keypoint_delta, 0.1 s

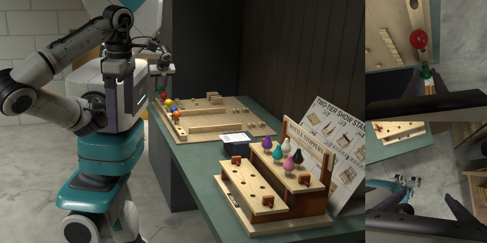R -153 414 1046, 0 100 0, -17 0 -99, 128. L -111 696 2194, -12 87 48, -97 0 -25, 36. Base. Camera 786, 1 37 93, 100 -2 0

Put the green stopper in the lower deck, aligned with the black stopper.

R500500500 L502471499509500502490500497
